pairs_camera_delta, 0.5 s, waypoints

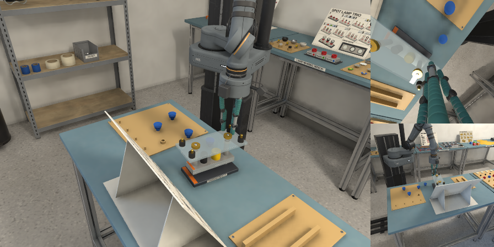R 155 14 1003, -2 85 53, -35 -50 79, 27. Base. Camera 678, 2 -84 -54

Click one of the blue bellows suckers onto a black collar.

position x=+0 y=-15 z=-9 grip=+4
